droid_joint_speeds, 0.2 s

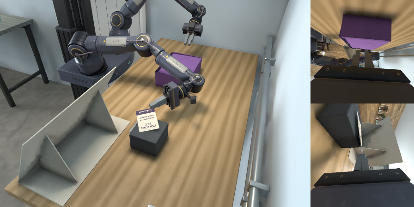R joints -13 89 -70 35 -22 106 21, 551 -395 862, -57 -80 -16, -9 -13 99, 0. L joints 0 38 -20 82 -131 -80 -125, 527 150 911, 0 -85 -53, 100 0 0, 13. Torso joints 408. Base. Camera 853 -1066 1459, -31 72 -62, 92 40 0

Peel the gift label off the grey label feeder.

[0.02, 0.04, 0.01, -0.03, 0.01, 0.01, 0.03, 1.00, 0.00, 0.00, 0.00, 0.00, 0.00, 0.00, 0.00, 0.88, 0.000, 0.000, 0.000, 0.00]
